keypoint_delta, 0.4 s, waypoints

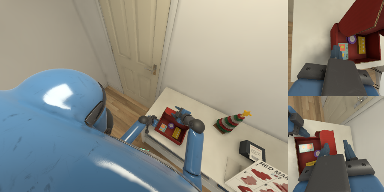R 234 641 338, -18 65 74, 43 -62 65, 48. L 123 822 333, 56 77 31, 70 -24 -68, 0. Base. Camera 913, 0 80 60, 100 0 0

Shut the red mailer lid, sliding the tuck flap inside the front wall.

R483544476495505490500504499 L501507500496504497496504497 B500500500
